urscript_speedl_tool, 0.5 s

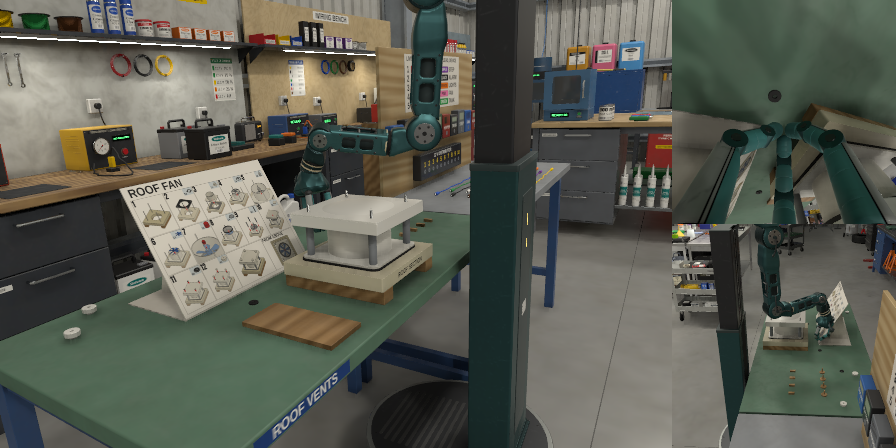R -67 355 1322, 13 96 -23, 72 -25 -64, 5, tips 0 -11 153, 9 5 152, -9 5 153. Base. Camera 1233, -2 26 97, 100 6 0

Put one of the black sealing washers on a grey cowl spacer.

speedl(in_tool([0.014, -0.013, 0.021, 0.00, -0.01, 0.04]), a=5)
rq_move(247)
set_thumb([0.000, 0.000, 0.000])
set_index([0.000, 0.000, 0.000])
set_middle([0.000, 0.000, 0.000])
set_base([0.000, 0.000, 0.000])
